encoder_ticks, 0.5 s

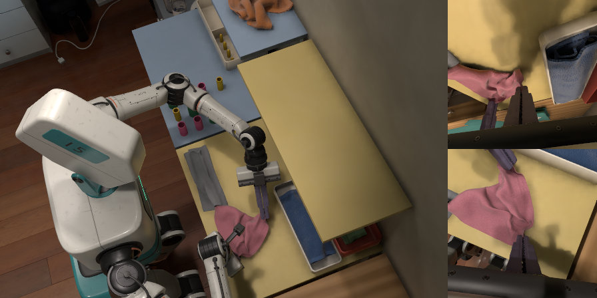R joints 76 62 -99 143 57 -76 70, 321 -191 28, 22 9 -97, 25 -97 -3, 3. L joints 69 18 -81 82 -81 59 -50, 457 -102 59, -13 -64 -76, 97 -22 2, 2. Torso joints 302. Base. Camera 267 -600 1515, 9 46 -88, 93 -35 -9
2912,2752,925,3672,2692,1179,2849,3,2837,2256,1129,2978,1128,2722,1484,2,302,0,0,2048

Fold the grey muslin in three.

2983,2743,993,3663,2856,1164,2744,5,2847,2359,1154,3115,1109,2688,1531,0,302,0,0,2048
